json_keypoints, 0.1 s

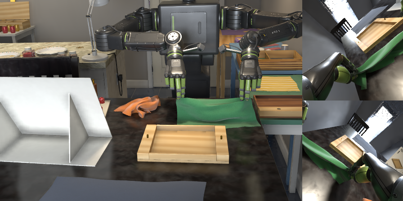R 533 -14 1005, 15 2 -99, 98 9 15, 0, tips 15 42 124, 23 45 124, 7 51 125, -10 43 56, -22 42 51. L 536 219 1000, 15 0 -99, -98 9 -15, 0, tips 16 -37 125, 25 -47 125, 6 -47 124, -10 -43 56, -22 -42 51. Base. Camera 1840 70 1482, -93 -14 -35, -13 99 -4
{"right": {"points": [515.2, -16.3, 1124.0, 523.1, -15.0, 1003.8, 542.8, -13.2, 1006.8], "thumb": [15.0, 41.5, 124.3], "index": [22.9, 45.3, 124.0], "middle": [7.0, 50.8, 125.2], "ring": [-10.4, 42.9, 55.9], "little": [-21.9, 41.8, 51.0]}, "left": {"points": [518.6, 219.1, 1119.1, 526.6, 219.6, 998.9, 546.3, 217.8, 1001.9], "thumb": [16.3, -37.3, 125.0], "index": [24.7, -47.2, 124.7], "middle": [5.8, -47.1, 124.0], "ring": [-10.1, -43.4, 55.7], "little": [-22.0, -42.0, 50.7]}, "base": [0.0, 0.0, 0.000]}

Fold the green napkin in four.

{"right": {"points": [471.8, -17.6, 1095.6, 488.2, -15.1, 976.3, 508.0, -13.3, 980.8], "thumb": [19.2, 75.2, 106.4], "index": [18.5, 32.6, 117.9], "middle": [4.2, 35.9, 116.1], "ring": [-10.7, 43.2, 55.7], "little": [-21.4, 41.7, 50.9]}, "left": {"points": [474.0, 220.9, 1090.4, 491.1, 219.7, 971.2, 510.5, 217.9, 975.7], "thumb": [19.6, -74.4, 106.0], "index": [17.4, -31.4, 116.3], "middle": [3.7, -32.6, 115.2], "ring": [-10.2, -43.7, 55.5], "little": [-21.6, -42.0, 50.7]}, "base": [0.1, 0.1, 0.000]}
